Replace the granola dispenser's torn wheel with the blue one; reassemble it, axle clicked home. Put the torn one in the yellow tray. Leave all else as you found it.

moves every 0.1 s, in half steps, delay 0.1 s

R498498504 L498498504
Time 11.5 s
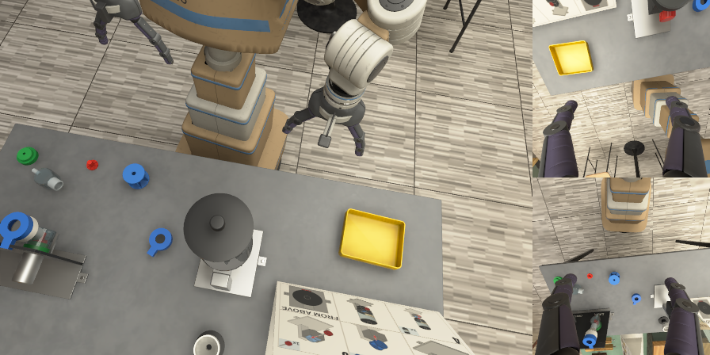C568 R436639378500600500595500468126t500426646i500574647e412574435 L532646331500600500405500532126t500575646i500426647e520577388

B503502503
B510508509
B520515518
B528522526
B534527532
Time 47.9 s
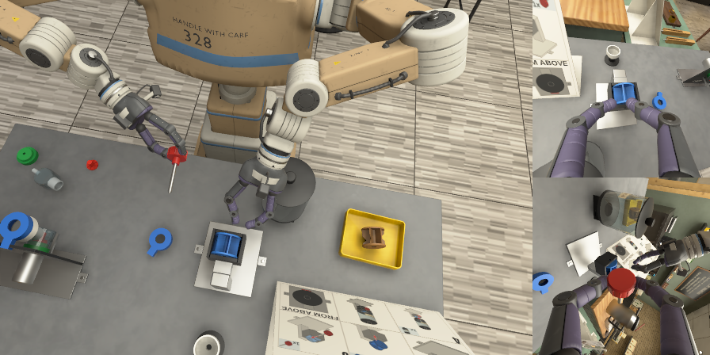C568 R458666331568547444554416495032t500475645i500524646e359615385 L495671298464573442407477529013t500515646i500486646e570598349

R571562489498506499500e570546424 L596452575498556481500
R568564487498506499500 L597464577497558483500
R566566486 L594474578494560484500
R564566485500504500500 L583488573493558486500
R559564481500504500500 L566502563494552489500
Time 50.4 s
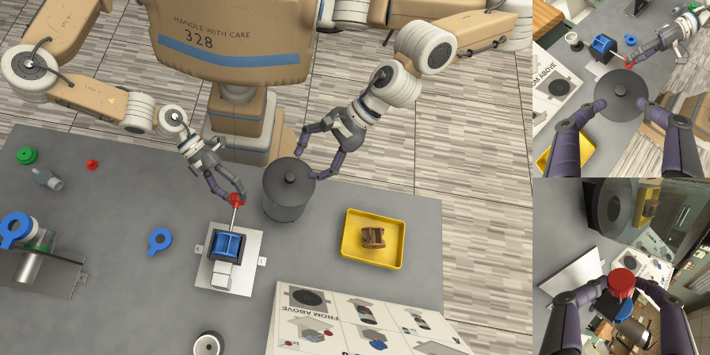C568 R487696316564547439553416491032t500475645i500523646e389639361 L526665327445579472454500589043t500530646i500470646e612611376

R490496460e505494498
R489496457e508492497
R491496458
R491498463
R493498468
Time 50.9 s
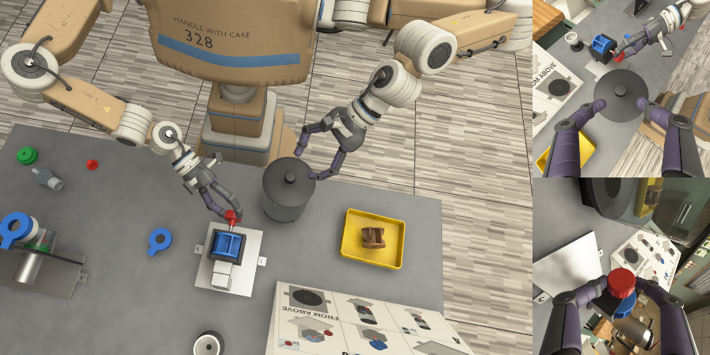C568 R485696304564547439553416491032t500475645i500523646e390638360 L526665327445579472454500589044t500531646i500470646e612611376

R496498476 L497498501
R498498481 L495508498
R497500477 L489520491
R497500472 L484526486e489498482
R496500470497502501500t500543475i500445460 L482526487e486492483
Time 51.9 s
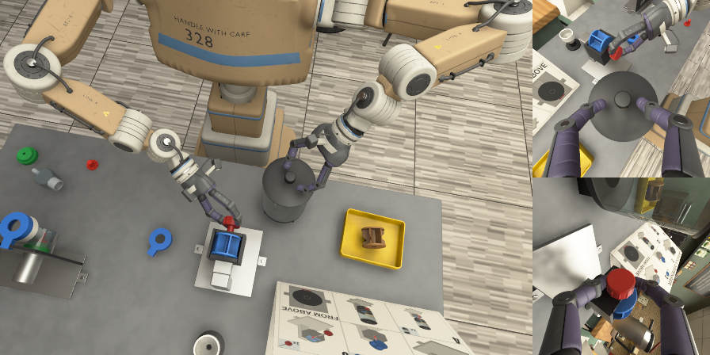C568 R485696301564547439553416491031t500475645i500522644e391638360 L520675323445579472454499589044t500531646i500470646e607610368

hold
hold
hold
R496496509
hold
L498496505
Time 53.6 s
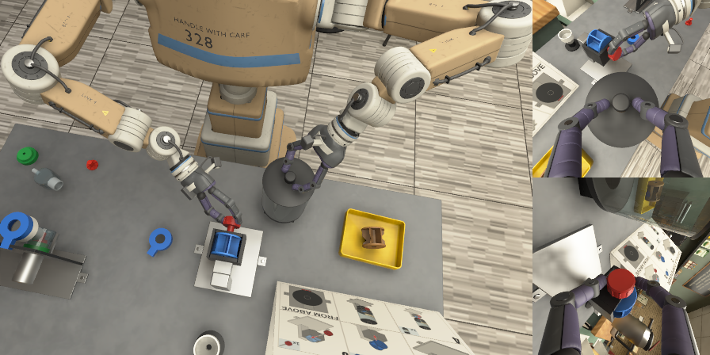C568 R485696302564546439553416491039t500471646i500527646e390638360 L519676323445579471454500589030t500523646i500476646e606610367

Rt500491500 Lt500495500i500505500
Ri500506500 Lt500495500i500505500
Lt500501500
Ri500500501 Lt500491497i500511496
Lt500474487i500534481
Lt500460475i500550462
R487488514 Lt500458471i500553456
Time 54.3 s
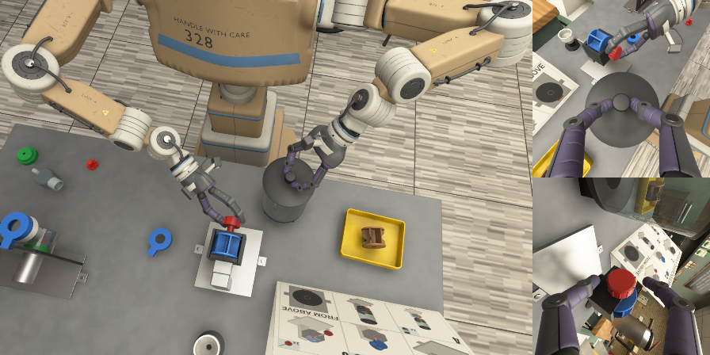C568 R485696302564547439553416491063t500460646i500539647e390638360 L519676323445579471454500589020t500519646i500482646e606611367

R467472533e468474512 Li500553456
R448460551 L499492502t500460473
R438454558 L498488504
R438454558502500501500 L497476503
R441452557 L497462501
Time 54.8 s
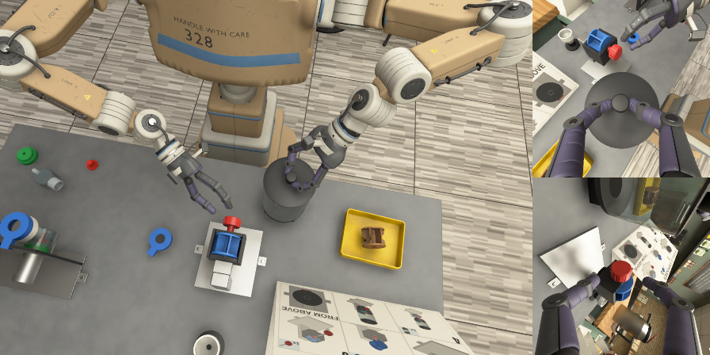C568 R476689311564546438553416491063t500460646i500539647e380632365 L520676323445579471454500589018t500517645i500482645e606610367

R456464544 L496446498
R477482522 L495430498
R492494507 L489416491500498500500
L483408484500496500500
L475406478500496500500e463448499
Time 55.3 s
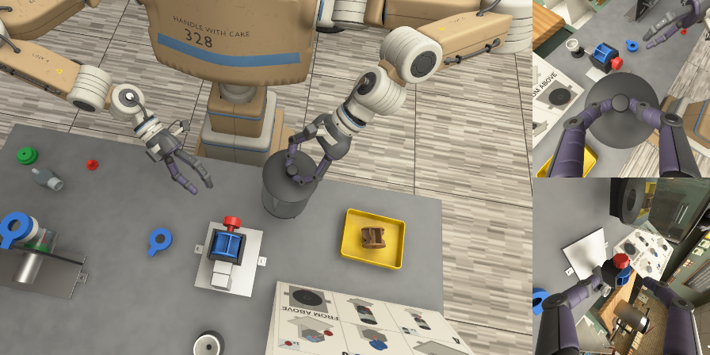C568 R467683319563547439553416491063t500460646i500539647e370627371 L518660321445579471453500588018t500517645i500482645e603602369

L467406472500496500500e452446494
L459408464500494500500e441446489
Re503494497 L451412458497494501500e433450483
L446422454497494501500e426456479
L442432449497494501500e417460475
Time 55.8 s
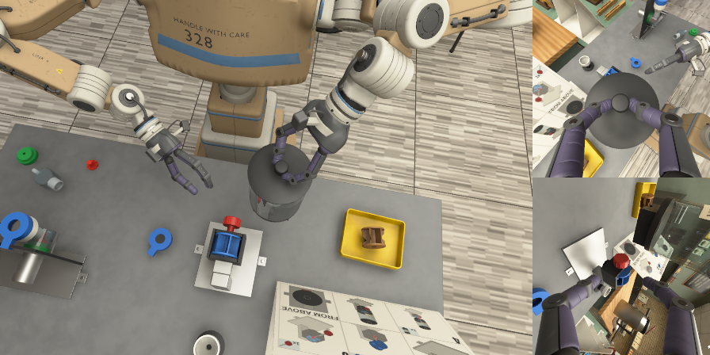C568 R467683319563547439553416490063t500460646i500539647e370627371 L510639312447579469450500586018t500517645i500482645e592591367

L437444445500494500500e409468474
L433454441500494500500e401476470
L434472443497494501500e406488470
L438486448497494501500e416500472
L446500455497494501500e426508475
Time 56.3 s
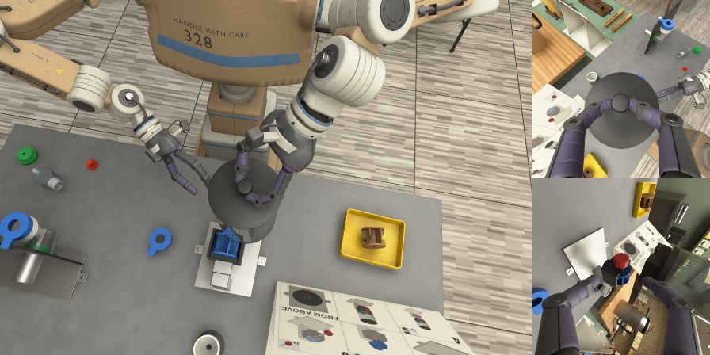C568 R467683319563547439553416490063t500460646i500539647e370626371 L494627297449579467446500584018t500517645i500482645e569583361

L459510466e445514477
L473514477e464514482
L488514488e482512487
L497506497499498502500
L502502501
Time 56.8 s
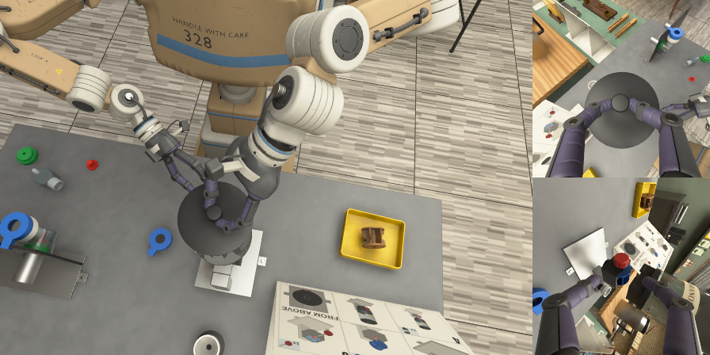C568 R467683319564547439553416490063t500460646i500539647e370626371 L483630289449579465444500583018t500517645i500482645e557585356

hold
hold
hold
hold
hold
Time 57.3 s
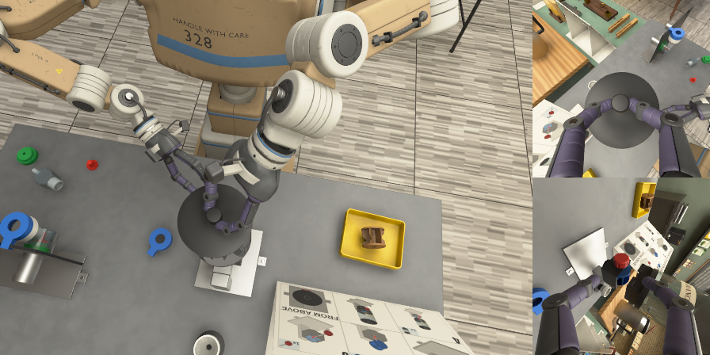C568 R467683319564547439553416491063t500460646i500539647e370626371 L483631288449579465443500582018t500517645i500482645e557586356

R503498503 L505496502
hold
hold
hold
L500512504498498499500
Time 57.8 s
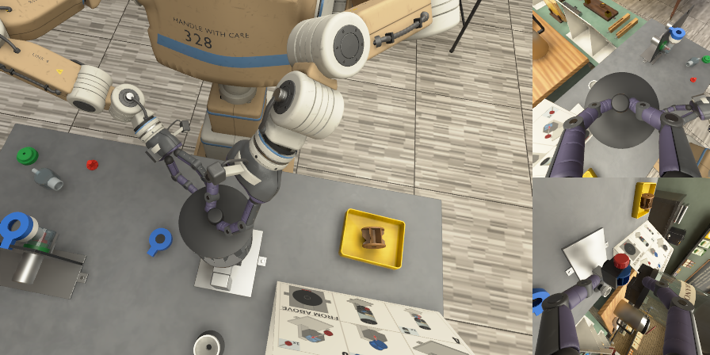C568 R467683319564547439553416490063t500460646i500539647e370626371 L484631288449579465443500582018t500517645i500482645e557586356

L500528504496498498500
L503532499500498500500
R502496501 L508522493505500504500i500553455
L516512485508500506500
L520502481510500507500
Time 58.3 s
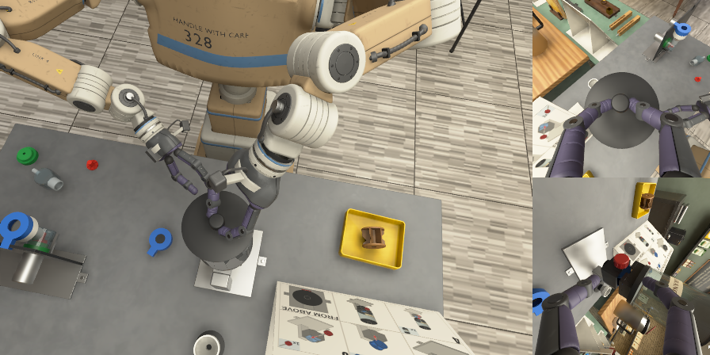C568 R467683319564547439553416490063t500460646i500539647e370626371 L484638287449579465442499582018t500517645i500482645e559588354

L517500482510500507500
L514500484508500506500
L508500493
L504502502
L498500508
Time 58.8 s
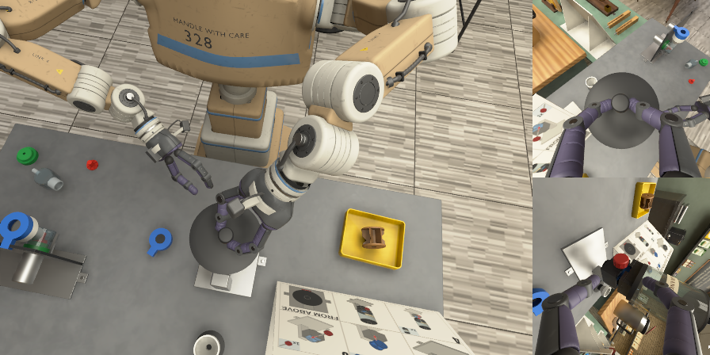C568 R467683319564547439553416490063t500460646i500539647e370626371 L488639282445578471442490581018t500517645i500482645e559592351

L496496514
L493494516
L492496518
L492498518496500498500
L491500520493500497500
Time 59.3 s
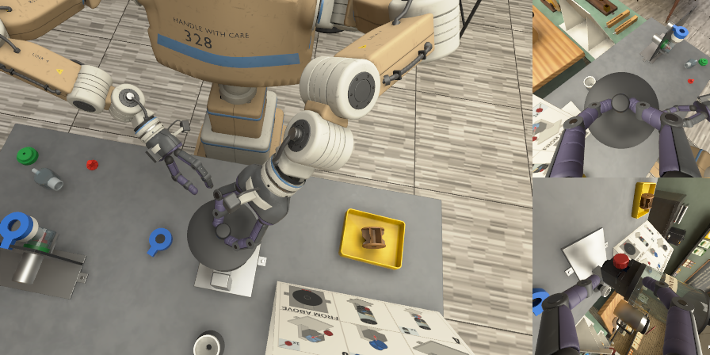C568 R467683319564547439553416491063t500460646i500539647e370626371 L486640284446578470442491581018t500517645i500482645e560592351

L490500522492500494500
L491502520492500494500
L491502516492500494500
L495502511493500497500
L499502506
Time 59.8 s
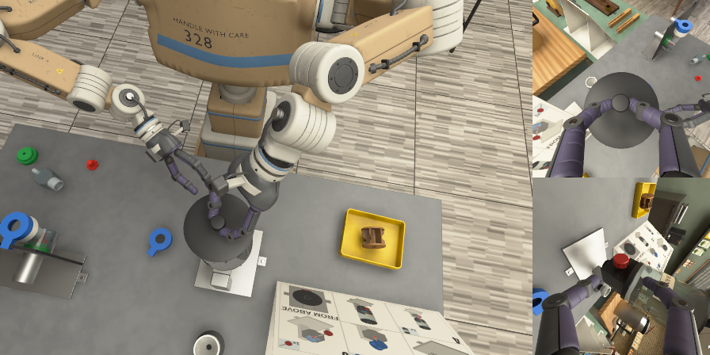C568 R467683319564547439553416491063t500460646i500539647e370626371 L484642288450579464442500581018t500517645i500482645e560590353

L504502502
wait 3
L501498503t500469482i500545469
Lt500488496i500518493
Lt500501500i500499500
Lt500503500i500497500
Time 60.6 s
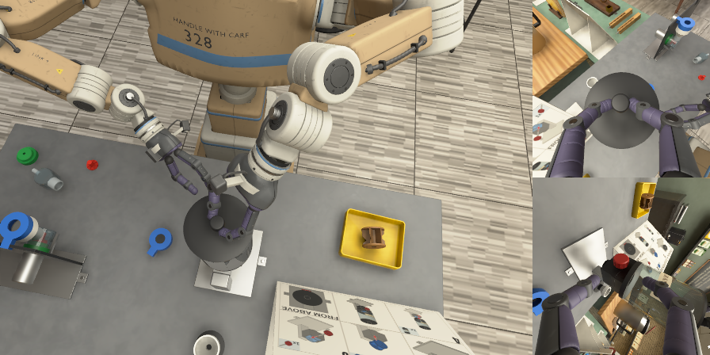C568 R467683319564547439553416491063t500460646i500539647e370626371 L483643288450578463442501581020t500518645i500482646e561590353

Lt500504500i500496500
Lt500514500i500486500
Lt500515500
L500498504t500509500i500491500
hold
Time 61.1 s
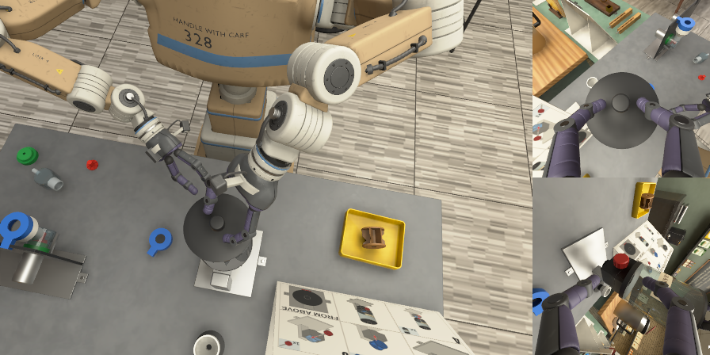C568 R467683319564547439553416490063t500460646i500539647e370626371 L483643288450578463442501581048t500533645i500468646e561590352

Lt500500501
L503494503
L514476513
L528456521
L542440533
L549434538
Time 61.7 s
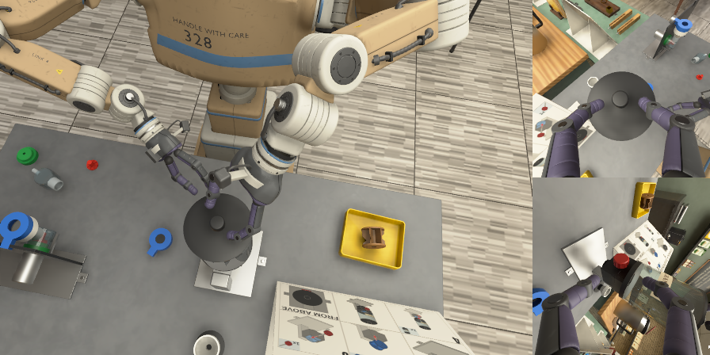C568 R467683319564547439553416491063t500460646i500539647e370626371 L486639290450578463442501581050t500534646i500467646e563588355

L547438537
L539450531501500498500
L522472519
R499498502
hold
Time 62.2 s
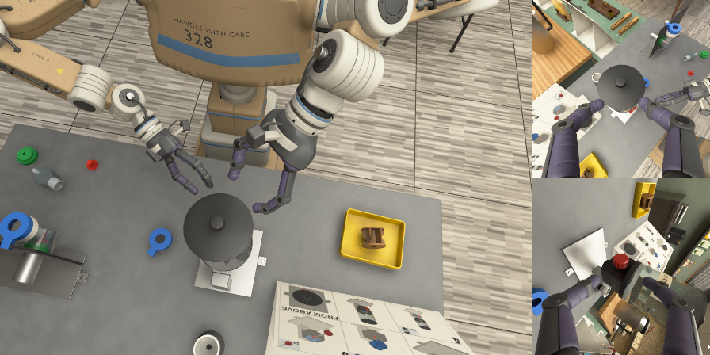C568 R467683319564547439553416491063t500460646i500539647e370626371 L496626298450578463442502581050t500534646i500467646e571582362

L499498502
hold
hold
hold
hold
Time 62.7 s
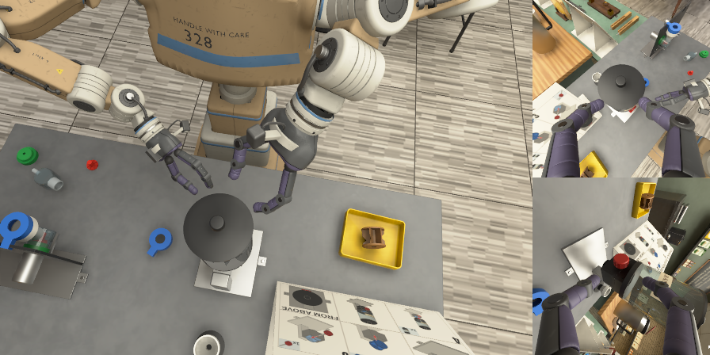C568 R467683319564547439553416491063t500460646i500539647e370626371 L496626297450579463442502581050t500534646i500467646e571582362

hold
hold
hold
hold
